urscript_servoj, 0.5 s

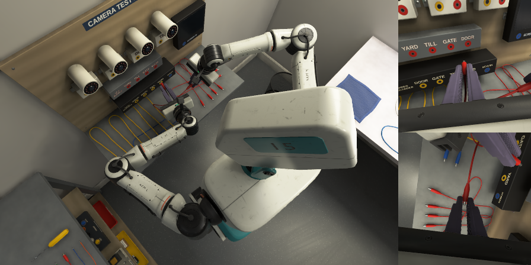R joints 116 33 -111 102 -83 67 -36, 520 -107 175, 30 10 -95, 92 22 31, 10. L joints 75 24 -93 117 1 -86 -85, 574 15 178, 94 -13 -31, -11 -99 8, 10. Torso joints 346. Base. Camera 79 234 1038, 25 -24 -94, -60 -80 4
servoj([2.0322, 0.5690, -1.9329, 1.7868, -1.4534, 1.1768, -0.6223]) # right
rq_move(235) # right
servoj([1.3011, 0.4175, -1.6180, 2.0426, 0.0234, -1.4926, -1.4867]) # left
rq_move(234) # left
set_torso([0.346])
set_base([0.000, 0.000, 0.0000])

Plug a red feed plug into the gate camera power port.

servoj([1.9425, 0.7805, -1.8539, 1.8274, -1.4394, 0.9469, -1.2984]) # right
rq_move(255) # right
servoj([1.3355, 0.2548, -1.5624, 1.7459, 0.1171, -1.6049, -1.5519]) # left
rq_move(255) # left
set_base([0.000, 0.000, -0.0002])
